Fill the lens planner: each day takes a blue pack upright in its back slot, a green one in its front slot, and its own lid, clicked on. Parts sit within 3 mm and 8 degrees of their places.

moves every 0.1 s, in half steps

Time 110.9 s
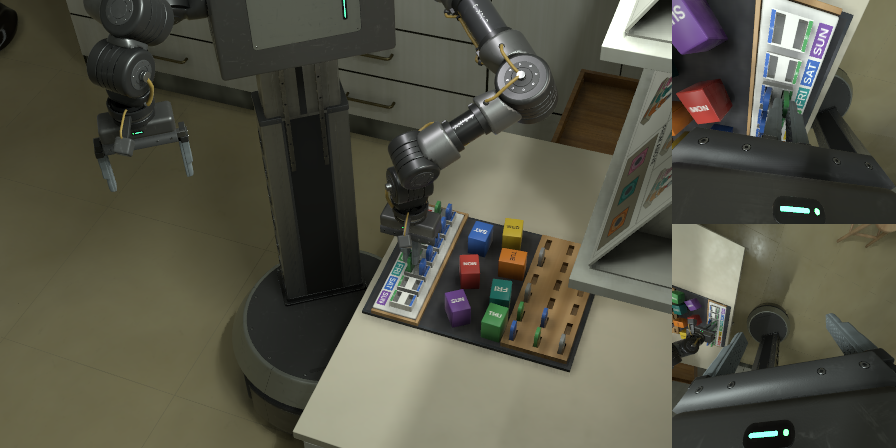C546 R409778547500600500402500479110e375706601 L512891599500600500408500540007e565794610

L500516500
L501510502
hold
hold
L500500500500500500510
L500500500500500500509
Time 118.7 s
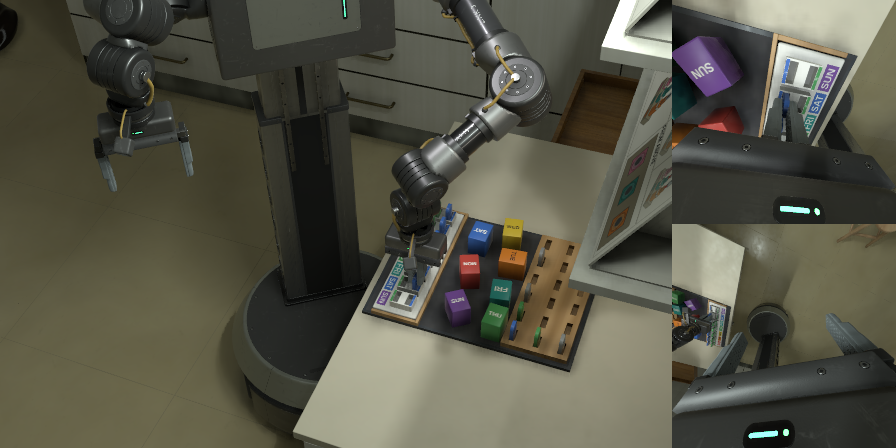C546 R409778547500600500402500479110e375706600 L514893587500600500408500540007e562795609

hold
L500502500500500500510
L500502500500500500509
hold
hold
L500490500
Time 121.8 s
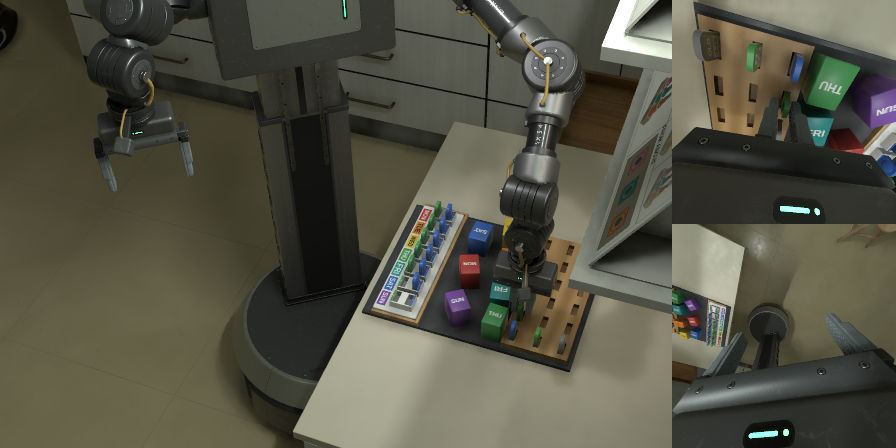C546 R409778547500600500402500479110e375706600 L563896568500600500408500539012e577791616

hold
hold
L500496500
L500482500
L498464501
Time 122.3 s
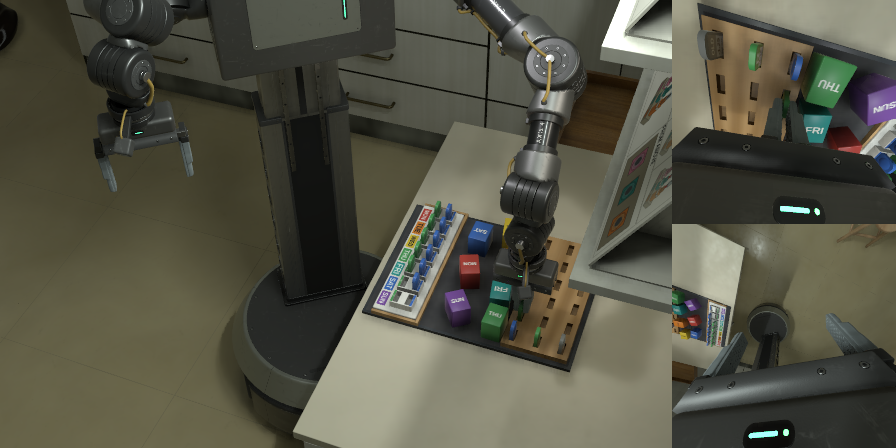C546 R409778547500600500402500479110e375706600 L563893568500600500408500539007e578790616

L497442502
L490426503
L474434510
L452454520e502466496
L429476529
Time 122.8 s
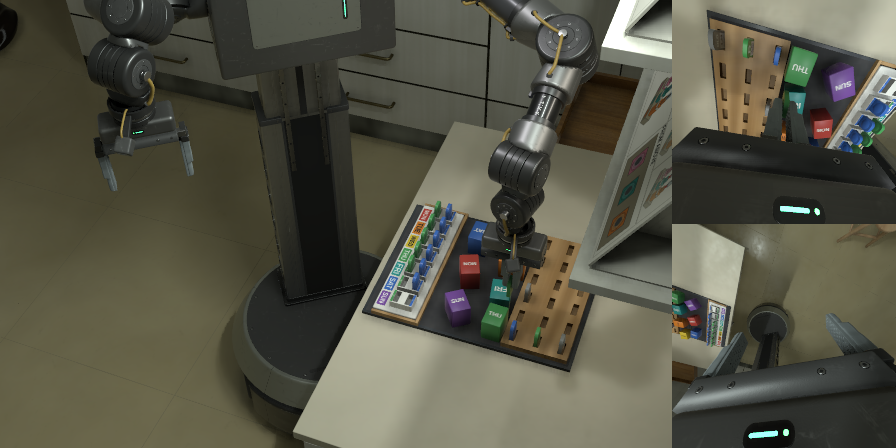C546 R409778547500600500402500479110e375706600 L556878571500600499408500539007e582780617

L411490534
L405500540
L406500537
L406500537
L406500537e456508475
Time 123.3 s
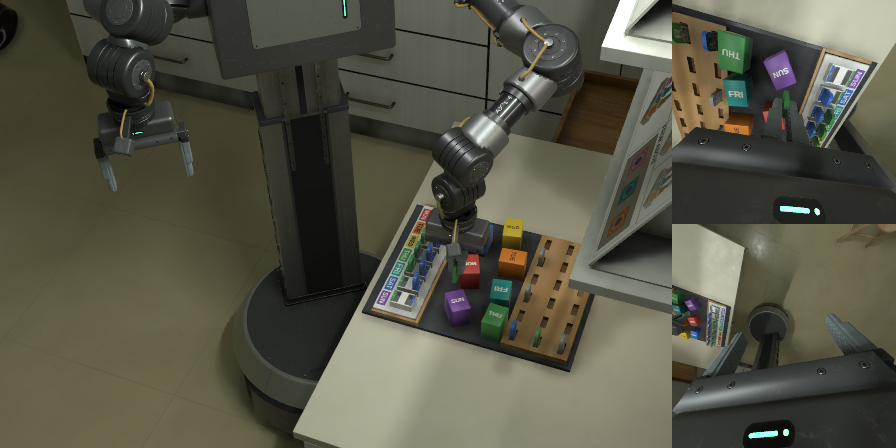C546 R409778547500600500402500479110e375705600 L530878581500600500408500539007e576782613

L405502540e447510472
L409502538e443510473
L419504532
L439512526
L463530516
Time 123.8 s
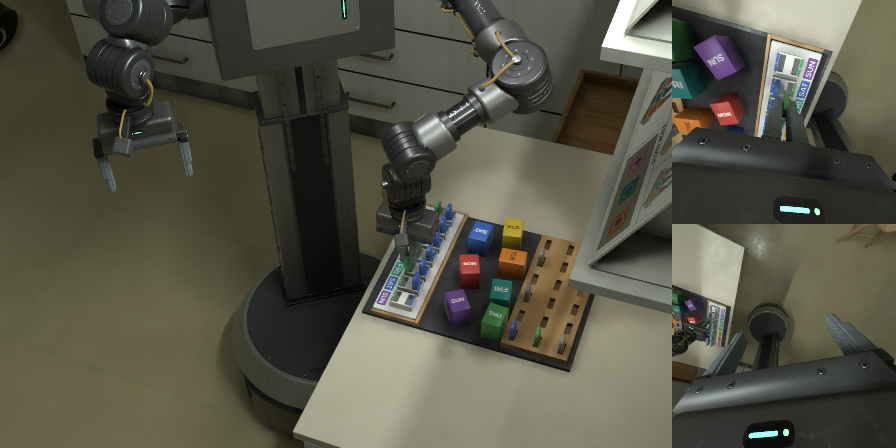C546 R408778547500600500402500479110e375706600 L509880589500600500408500539007e562785607

L482544508
L495540503
L497526499
L500512500500502500500
L500504500
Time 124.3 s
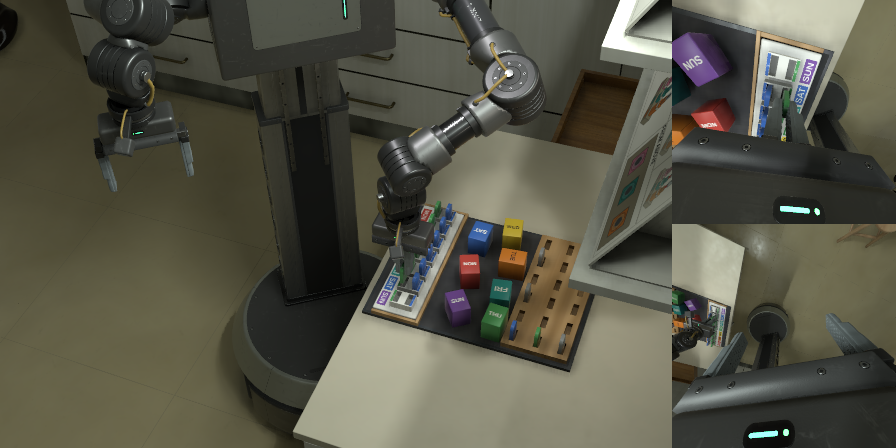C546 R409778547500600500402500479110e375706600 L508887589500600500408500540007e559791607

hold
hold
L501506502
L501514502
L501520502
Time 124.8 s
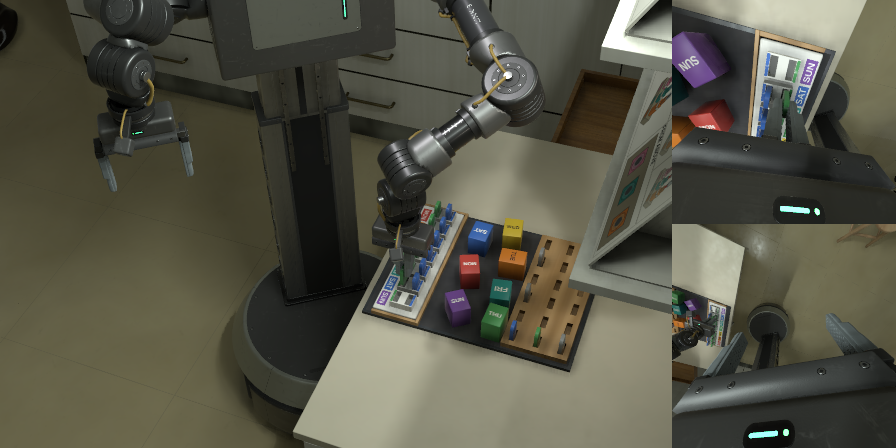C546 R409778547500600500402500479110e375706600 L508890590500600500408500540007e559793607

L500522500
L500520500
L500516500
hold
L500502500
hold
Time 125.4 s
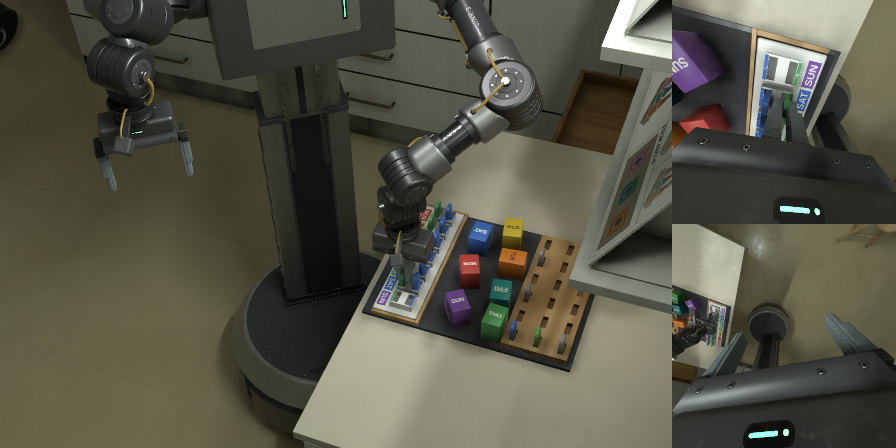C546 R409778547500600500402500479110e375706600 L508893590500600500408500540007e558796608

hold
L500502500500500500510
L500502500500500500509
hold
hold
L500490500
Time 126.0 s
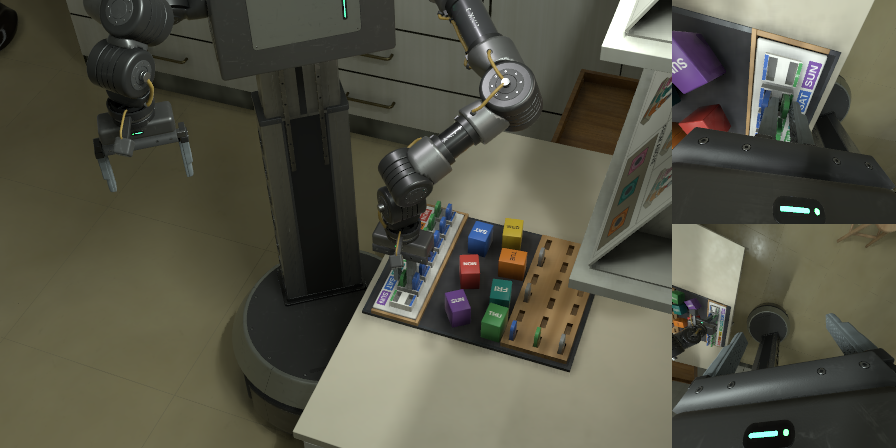C546 R409778547500600500402500479110e375706600 L508894590500600500408500540016e558796608

L500474500
L503460498
L507452496
L523460484e520462498
L543478471
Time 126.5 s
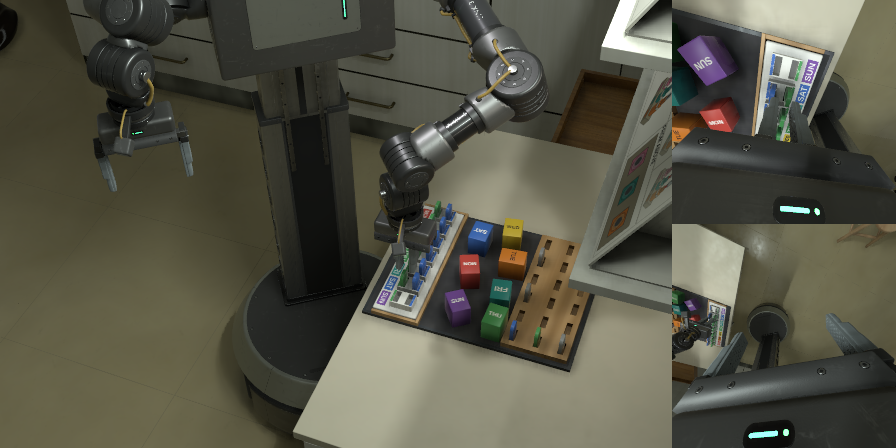C546 R408778547500600500402500479110e375706600 L510884588500600500408500540016e561789607

L563492457
L579498448
L587500443
L586500442
L585500443
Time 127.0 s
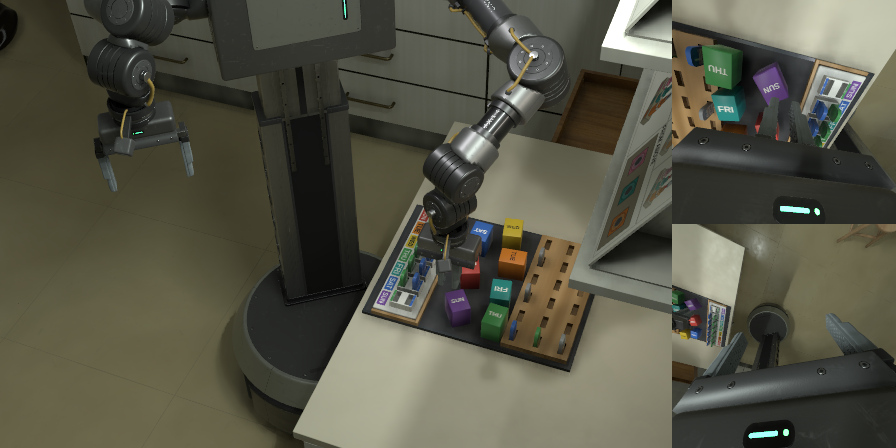C546 R409778547500600500402500479110e375706601 L531883574500600500408500540016e570785610

L586500442
L585498443e502488499
L583498444
L571508451
L555522464
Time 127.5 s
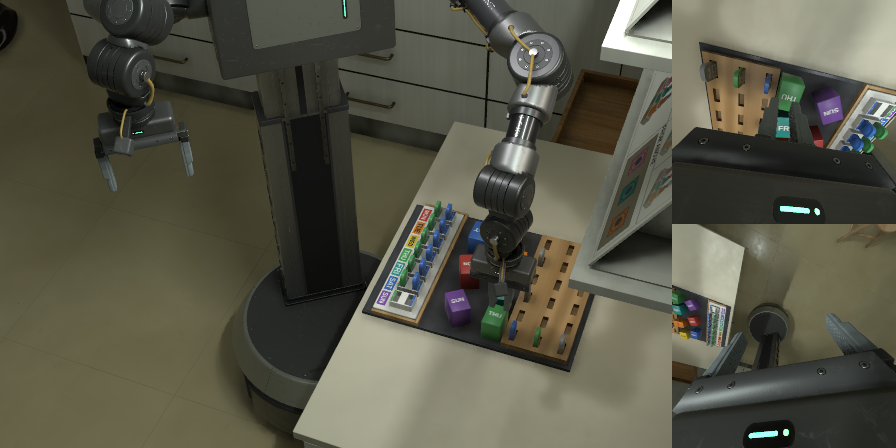C546 R409778547500600500402500479110e375705600 L553884559500600500408500540016e570784610

L536536478
L516550488
L505552497
L500538500
L500522500
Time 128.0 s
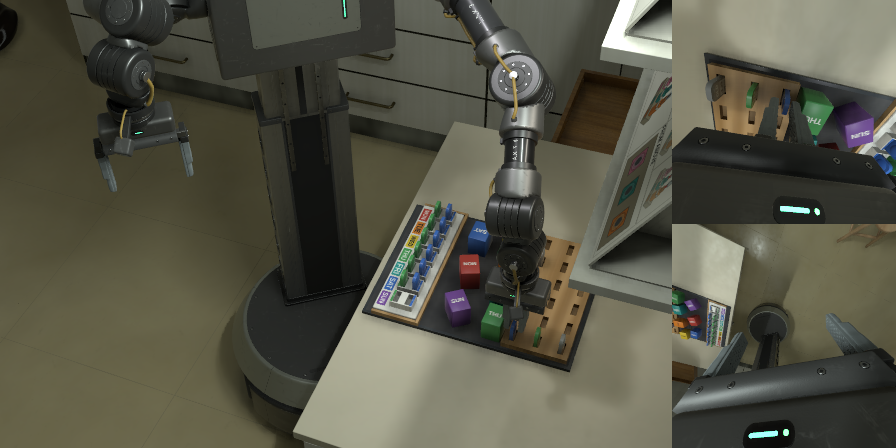C546 R409778547500600500402500479110e375705600 L558895556500600500408500540016e563793609

hold
hold
hold
L500500500500498500484
hold
